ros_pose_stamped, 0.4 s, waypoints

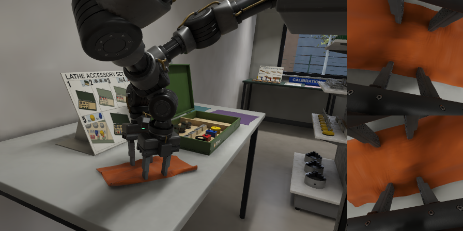R 494 4 15, -11 7 -99, 54 84 0, 50. L 412 55 15, 12 -7 -99, -54 -84 0, 50. Base. Camera 67 647 348, 44 -87 -23, -88 -46 7
right_pose: {position: {x: 0.4940, y: 0.0042, z: 0.0154}, orientation: {x: -0.280, y: -0.958, z: -0.019, w: 0.062}}
right_gripper: {position: 0.0500}
left_pose: {position: {x: 0.4121, y: 0.0547, z: 0.0151}, orientation: {x: 0.958, y: -0.280, z: 0.067, w: 0.018}}
left_gripper: {position: 0.0503}
base: {forward: 0.0000, left: 0.0000, turn_left: 0.000}

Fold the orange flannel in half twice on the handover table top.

right_pose: {position: {x: 0.4935, y: 0.0036, z: 0.0193}, orientation: {x: -0.280, y: -0.958, z: -0.021, w: 0.065}}
right_gripper: {position: 0.0506}
left_pose: {position: {x: 0.4123, y: 0.0547, z: 0.0190}, orientation: {x: 0.957, y: -0.282, z: 0.067, w: 0.019}}
left_gripper: {position: 0.0506}
